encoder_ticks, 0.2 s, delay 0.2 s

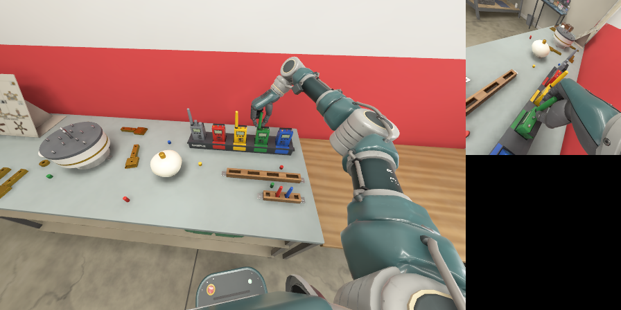R joints 82 36 -74 47 115 -91 -71, 630 -212 954, -15 1 -99, 9 100 0, 3, tips 15 34 125, 16 60 125, 7 44 74, -10 40 66, -22 39 60. Torso joints 662. Base. Head -9 50. Camera 131 -16 1379, 63 -10 -77, -16 -99 0
2983,2461,1208,2587,3357,1010,1246,3,15,34,125,16,60,125,7,44,74,-10,40,66,-22,39,60,662,0,0,2048,1943,2618

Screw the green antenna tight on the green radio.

2960,2618,1181,2865,3281,1294,1675,0,17,47,121,18,48,122,7,44,71,-10,40,63,-21,39,56,662,0,0,2048,1944,2618
